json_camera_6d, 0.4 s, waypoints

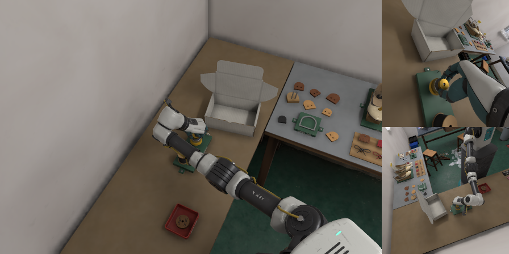R 22 35 1399, 4 58 81, 94 -30 17, 25, tips 15 27 124, 23 66 125, 6 66 125, -10 43 56, -22 42 51. Base. Camera 2051, -4 -58 -82
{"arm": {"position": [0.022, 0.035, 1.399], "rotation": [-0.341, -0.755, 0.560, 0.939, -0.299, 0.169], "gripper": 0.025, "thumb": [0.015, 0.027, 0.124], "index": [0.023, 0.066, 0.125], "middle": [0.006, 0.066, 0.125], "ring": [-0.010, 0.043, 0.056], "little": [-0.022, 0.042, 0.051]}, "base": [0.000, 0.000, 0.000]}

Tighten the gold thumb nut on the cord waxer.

{"arm": {"position": [0.022, 0.035, 1.399], "rotation": [-0.618, -0.626, 0.477, 0.785, -0.522, 0.333], "gripper": 0.031, "thumb": [0.015, 0.022, 0.124], "index": [0.024, 0.071, 0.125], "middle": [0.006, 0.071, 0.125], "ring": [-0.010, 0.044, 0.055], "little": [-0.022, 0.042, 0.051]}, "base": [0.000, 0.000, 0.000]}
